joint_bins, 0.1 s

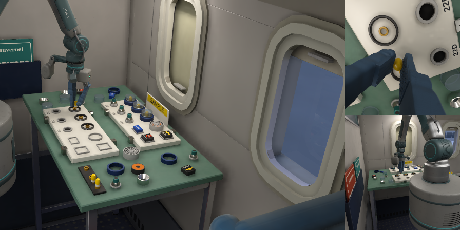R joints -17 29 126 3 26 -36, 430 125 69, -3 1 -100, -77 64 3, 13. Torso joints 159. Base. Camera -18 -1403 755, 47 78 -41, 88 -47 9

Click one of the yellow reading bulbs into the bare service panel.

125 131 125 128 128 131 28 128 128 128 128
